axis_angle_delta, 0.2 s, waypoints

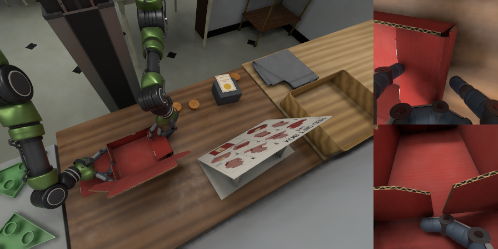R 411 -115 15, 3 82 -58, 100 -2 1, 112, tips 0 -87 139, 12 95 136, -12 -11 130. L 397 113 63, 16 -30 -94, -3 95 -31, 22, tips 0 26 149, 12 -48 151, -12 22 97. Base. Camera 700 57 736, -41 23 -88, 43 90 3

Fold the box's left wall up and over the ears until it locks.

right position: 0.0 0.1 -0.4; rotation: -0.06 -0.74 -0.67 0.8; gripper: 9.7; thumb: 0.0 0.9 0.5; index: 0.0 -0.3 0.2; middle: 0.0 -0.1 0.1
left position: 0.3 0.0 0.0; rotation: 0.02 -0.45 0.90 3.9; gripper: 2.6; thumb: 0.0 0.0 0.0; index: 0.0 -0.8 -0.1; middle: 0.0 0.0 0.0
base: 0.0 0.0 0.0
